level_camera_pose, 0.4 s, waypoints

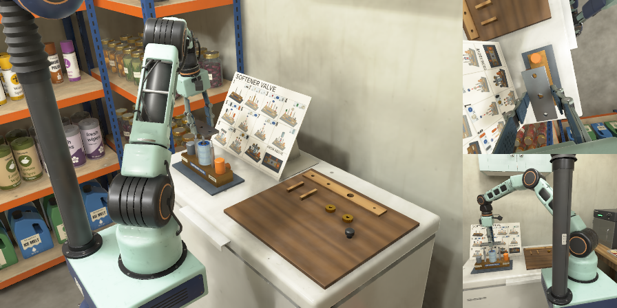R -138 585 1342, 9 99 5, -80 11 -59, 54. Base. Camera 784, -3 46 89, 100 7 0
R466646585509599505420511441054 B500500500

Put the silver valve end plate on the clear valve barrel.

R466649586509599506420511441044
